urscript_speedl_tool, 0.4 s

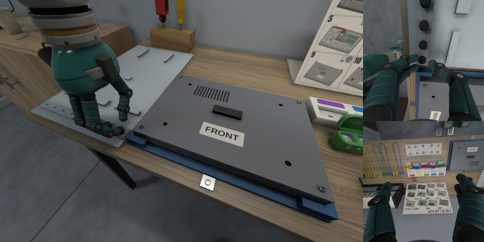R 469 -248 49, 0 100 0, -93 0 37, 126, tips 0 -75 146, 12 74 147, -12 74 147. L -133 206 179, -2 100 -4, 37 4 93, 19, tips 0 19 145, 12 -17 147, -12 -18 147. Base. Head 22 49. Camera 236, 0 75 66, 100 0 0

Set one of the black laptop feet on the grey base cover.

speedl(in_tool([0.000, 0.000, 0.000, 0.00, 0.00, 0.00]), a=5) # right
rq_move(0) # right
set_thumb([0.000, 0.000, 0.000]) # right
set_index([0.000, 0.000, 0.000]) # right
set_middle([0.000, 0.000, 0.000]) # right
speedl(in_tool([0.000, 0.002, 0.021, 0.00, 0.00, 0.00]), a=5) # left
rq_move(216) # left
set_thumb([0.000, 0.000, 0.000]) # left
set_index([0.000, 0.000, 0.000]) # left
set_middle([0.000, 0.000, 0.000]) # left
set_base([0.000, 0.000, 0.000])
set_head([0.00, 0.00])
